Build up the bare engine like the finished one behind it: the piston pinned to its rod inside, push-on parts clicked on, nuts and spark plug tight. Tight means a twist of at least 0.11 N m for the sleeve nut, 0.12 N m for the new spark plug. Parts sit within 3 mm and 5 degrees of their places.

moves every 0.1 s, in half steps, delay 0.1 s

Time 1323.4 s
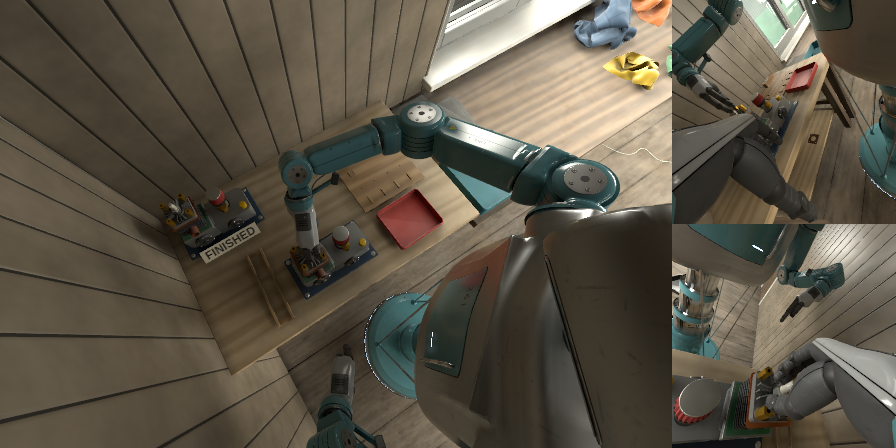C570 R474694308501600497506497400024t517529624i524564625m508573627e535642354 L496706232500600500496500400064t515507624i515400625m507456575e537693168

R466502463t499500500m500493498
R492502455i497495499m500499499e490496487
R527500460i499499500e510500516
R546498481e527504537
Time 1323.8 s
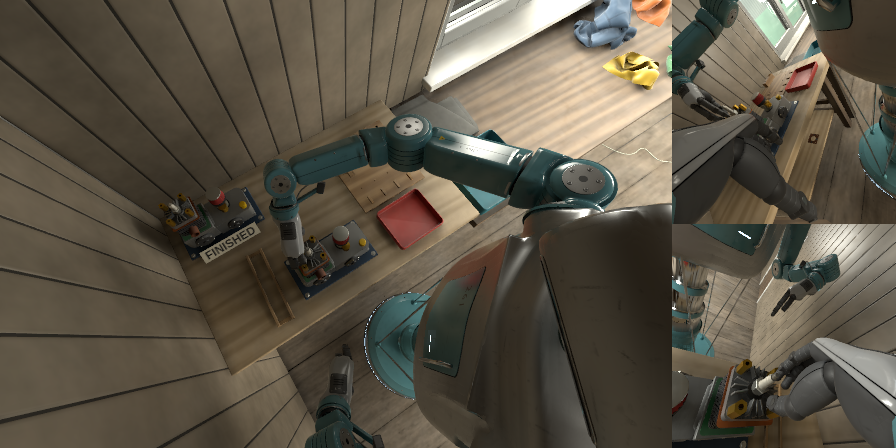C570 R467695303501600498505498400020t516529624i524565626m506563625e529642347 L495706233500600500496500400064t515507624i515400625m507456575e537693168

R552500506e537506547
R548502523e536504544
R536502539t514503501e529502534
R506500543t511505500
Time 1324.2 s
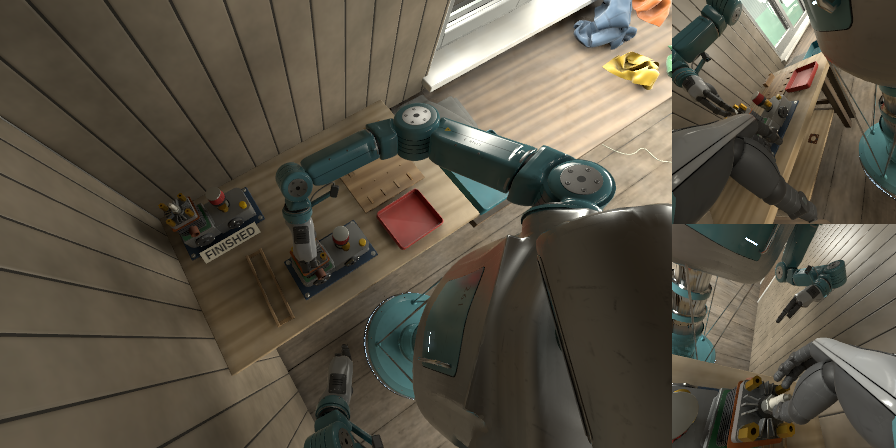C570 R476695301500600499505499400024t508525624i524565626m506564625e535642355 L495706233500600500496500400064t515507624i515400625m507456575e537693168

R472500539t502501500
R451500520
R442500499t498499500
R445502482
